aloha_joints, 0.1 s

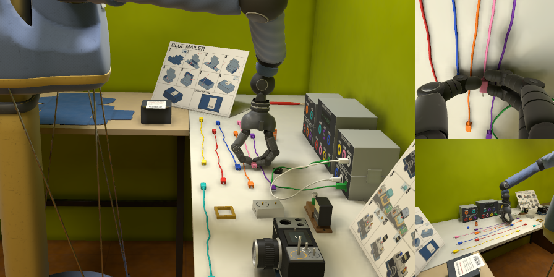R joints 90 44 -119 113 -68 -8 165, 615 -270 11, -7 -6 -100, 99 -12 -7, 6, tips 0 -17 158, 15 8 160, -15 15 160. Torso joints 796. Base. Camera 90 -1874 640, 21 93 -31, 98 -22 3
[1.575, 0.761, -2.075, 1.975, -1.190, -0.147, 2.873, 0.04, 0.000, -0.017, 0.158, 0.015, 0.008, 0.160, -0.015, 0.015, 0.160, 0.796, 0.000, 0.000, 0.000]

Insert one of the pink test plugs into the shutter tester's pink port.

[1.610, 0.764, -2.060, 2.002, -1.224, -0.128, 2.841, 0.00, 0.000, -0.003, 0.150, 0.015, -0.004, 0.153, -0.015, 0.003, 0.154, 0.796, 0.000, 0.000, 0.000]
